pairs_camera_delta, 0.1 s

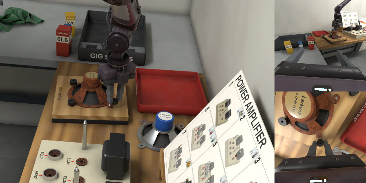R -73 21 1393, -10 84 53, 83 -22 51, 24. L -566 -321 1678, 91 39 -16, -36 54 -76, 110. Base. Camera 840, 10 -84 -53

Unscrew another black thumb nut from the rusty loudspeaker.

R: position x=+18 y=+12 z=-11 rotation rx=+0.0 ry=+0.0 rz=+0.1 grip=-8 | L: position x=+0 y=+0 z=+0 rotation rx=+0.1 ry=+0.0 rz=+0.0
